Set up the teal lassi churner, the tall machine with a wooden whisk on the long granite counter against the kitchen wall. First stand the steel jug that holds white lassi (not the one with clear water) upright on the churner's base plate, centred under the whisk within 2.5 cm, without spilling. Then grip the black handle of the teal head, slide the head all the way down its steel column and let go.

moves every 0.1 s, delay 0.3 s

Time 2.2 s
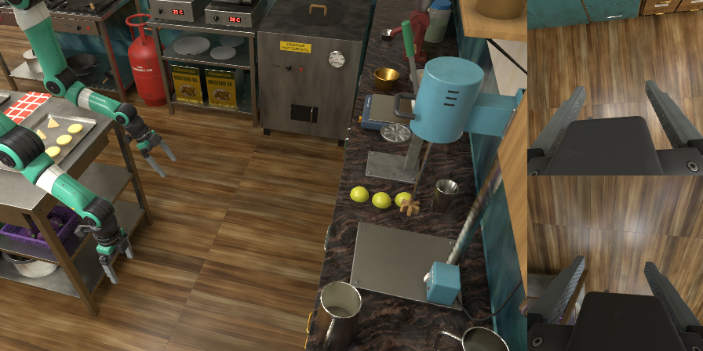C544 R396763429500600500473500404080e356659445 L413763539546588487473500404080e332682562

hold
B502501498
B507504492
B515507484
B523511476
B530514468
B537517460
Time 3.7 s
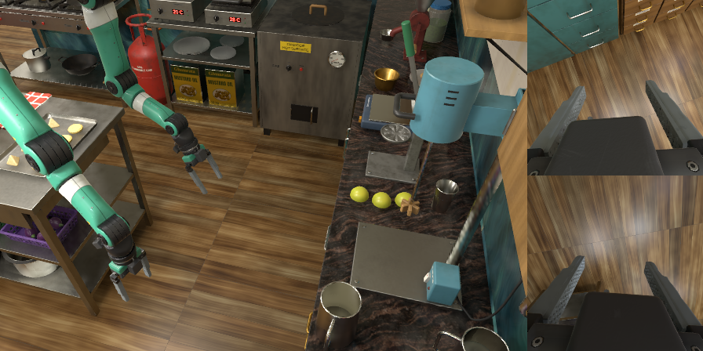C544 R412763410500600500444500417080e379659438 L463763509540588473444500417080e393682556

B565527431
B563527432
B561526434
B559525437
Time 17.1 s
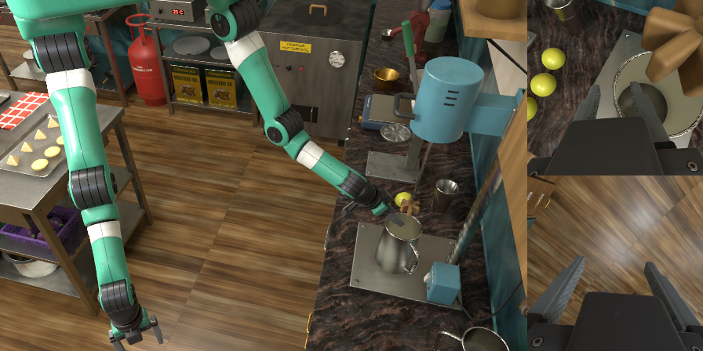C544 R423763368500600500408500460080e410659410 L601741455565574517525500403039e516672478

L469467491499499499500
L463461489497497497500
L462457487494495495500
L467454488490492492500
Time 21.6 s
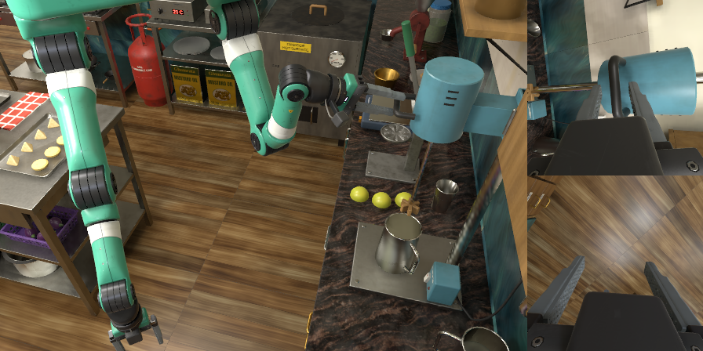C544 R423763368500600500408500460080e410659410 L581637449594532513533406490035e508669465

hold
L500500500500500500464
hold
hold
hold
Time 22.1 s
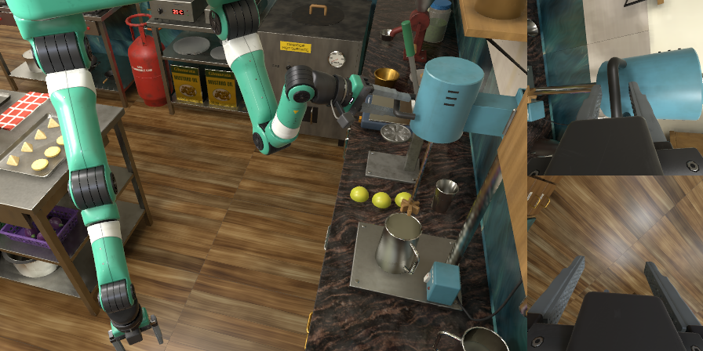C544 R423763368500600500408500460080e410659410 L582637450594532512533406490035e508669466

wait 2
L500503500
L500509500
L500521500
L500534500
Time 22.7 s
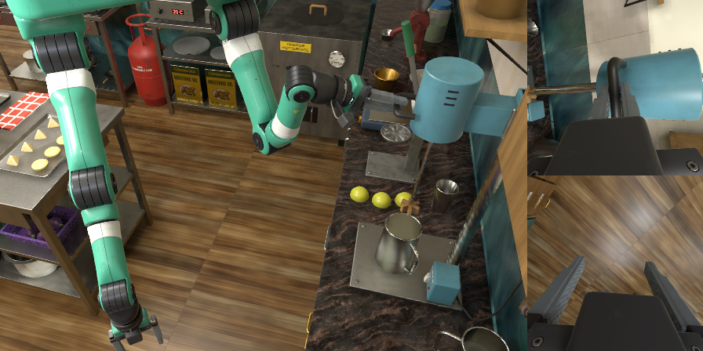C544 R423763368500600500408500460080e410659410 L582637450594532512533406491013e508669466

L500544500
L500550500
L500554500
L500555500
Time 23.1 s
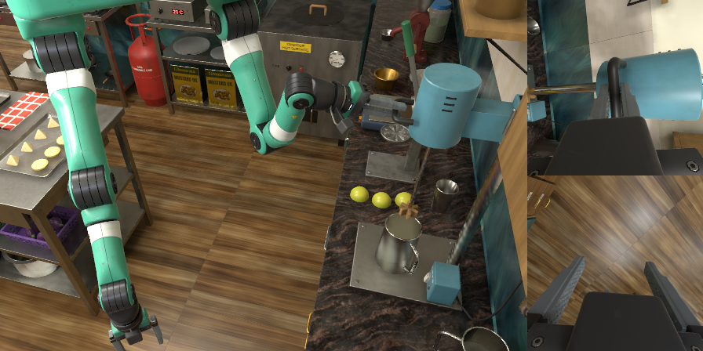C544 R423763368500600500408500460080e410659410 L582644450594531512532406491013e504674472

L500555500
L500555500
L500555500
L500555500
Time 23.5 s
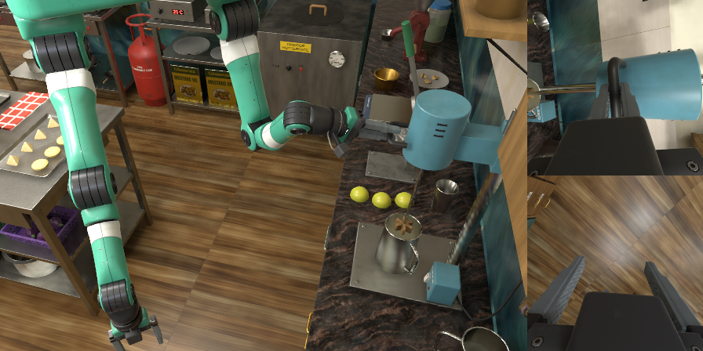C544 R423763368500600500408500460080e410659410 L582662450594531512532406492013e497679483

L500550500
L500542500
L500532500
L500522500
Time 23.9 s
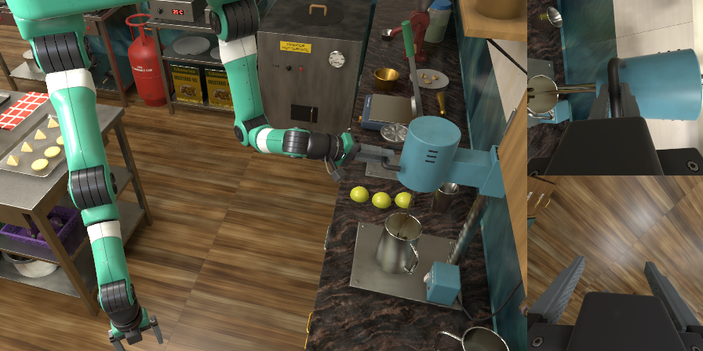C544 R423763368500600500408500460080e410659410 L582681450594531512532406492013e493681490

L500516500
L500513500
L500511500
hold
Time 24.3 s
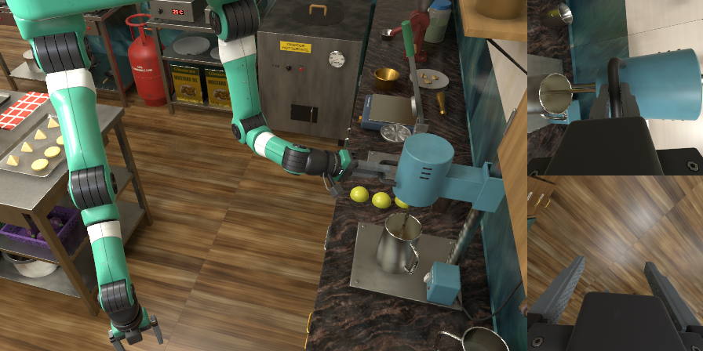C544 R423763368500600500408500460080e410659410 L582690450594531512532406491013e492681492

hold
hold
L499503500501500501526
L499501500
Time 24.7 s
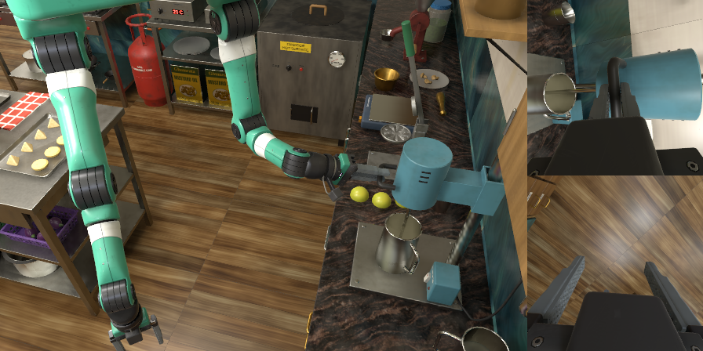C544 R423763368500600500408500460080e410659410 L582692450594531512532406491013e492681492

L499499500
L498497500
L492497499
L482495497
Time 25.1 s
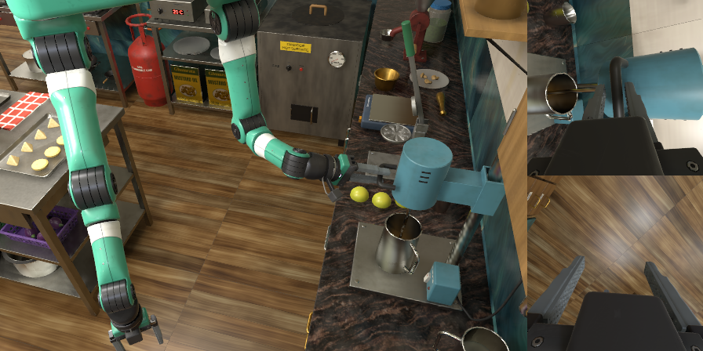C544 R423763368500600500408500461080e410659410 L582693450594531513533406491038e492681492

L467493495
L454491493
L446491492
L445492492
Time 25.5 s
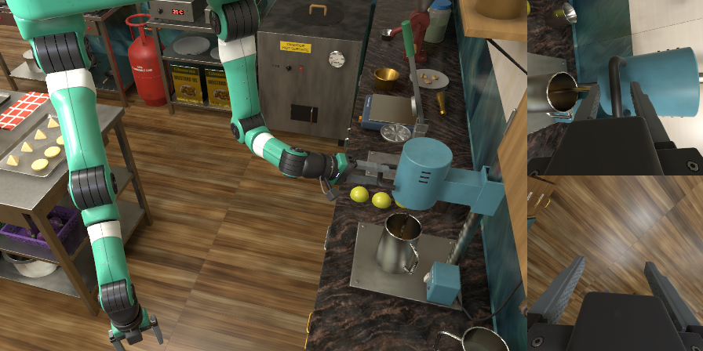C544 R423763368500600500408500460080e410659410 L578691449594532512533406491039e490681493

L454494494
L467496496
L482498498
hold
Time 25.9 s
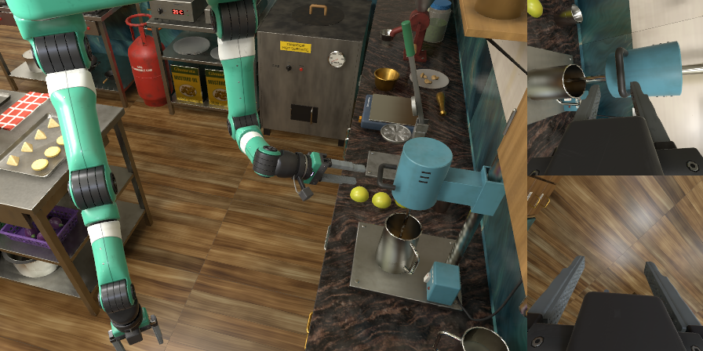C544 R423763368500600500408500460080e410659410 L559688446594532512533406490039e487682495

L498500500
hold
hold
hold
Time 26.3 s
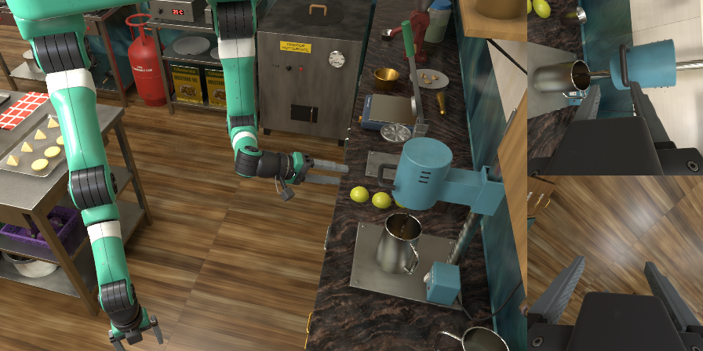C544 R423763368500600500408500460080e410659410 L553687446594532512533406490039e487682495

hold
hold
hold
hold
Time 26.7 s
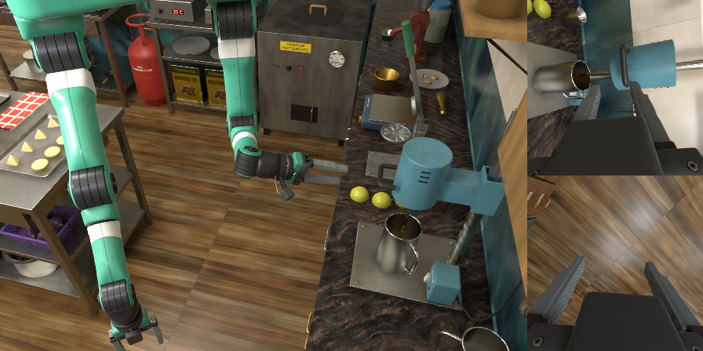C544 R423763368500600500408500460080e410659410 L553688446594532513533406491039e487682495

hold
hold
hold
hold
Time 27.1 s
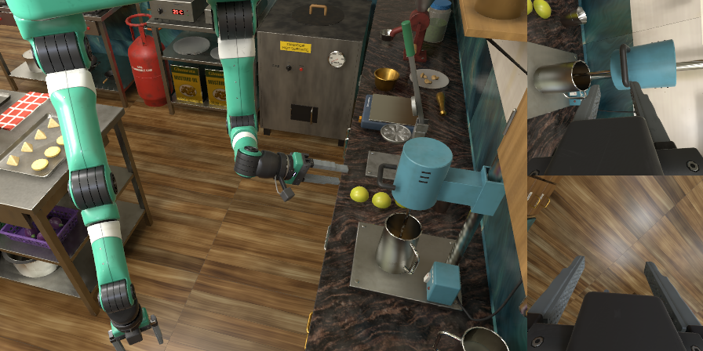C544 R423763368500600500408500460080e410659410 L553688446594532513533406490039e487682495

hold
hold
hold
hold
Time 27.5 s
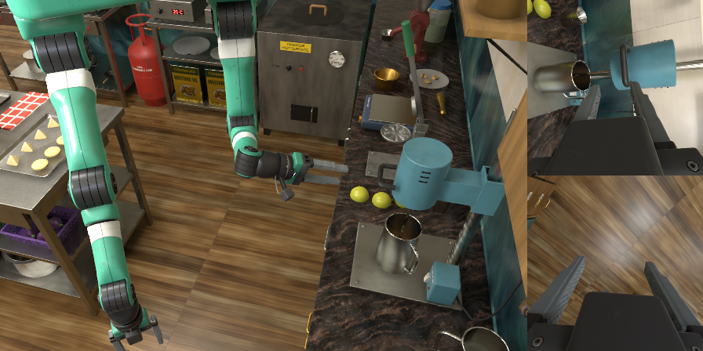C544 R423763368500600500408500460080e410659410 L553688446594532513533406490039e487682495

hold
hold
hold
hold
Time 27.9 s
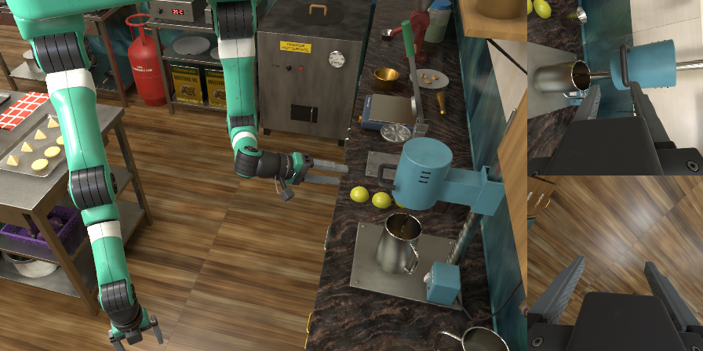C544 R423763368500600500408500460080e410659410 L553688446594532513533406490039e487682495

done
